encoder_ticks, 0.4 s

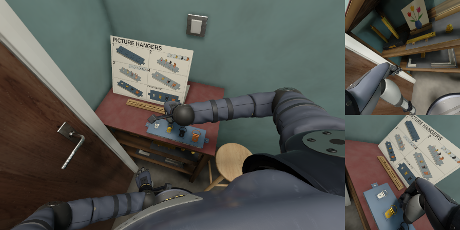R joints 46 46 -82 121 12 -77 91, 458 -138 939, 5 9 -99, 99 -14 4, 0, tips 21 44 80, 18 46 124, 6 43 74, -10 40 66, -22 39 60. L joints 27 14 -114 72 -16 -64 121, 291 45 641, 0 0 -100, -100 0 0, 96, tips 15 12 123, 21 -106 124, 4 -106 125, -13 -107 122, -28 -104 102. Torso joints 838. Base. Head -21 57. Camera 115 -25 1535, 50 -20 -84, -37 -93 0
2566,2570,1113,3422,2184,1176,3081,0,21,44,80,18,46,124,6,43,74,-10,40,66,-22,39,60,2358,2208,750,2868,1863,1319,3430,96,15,12,123,21,-106,124,4,-106,125,-13,-107,122,-28,-104,102,838,0,0,2048,1803,2702

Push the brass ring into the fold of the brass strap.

2511,2646,1066,3438,1959,1356,3077,0,21,44,81,17,48,124,6,43,74,-10,40,66,-22,38,60,2358,2208,750,2868,1863,1319,3430,96,15,12,123,21,-106,124,4,-106,125,-13,-107,122,-28,-104,102,838,0,0,2048,1804,2701
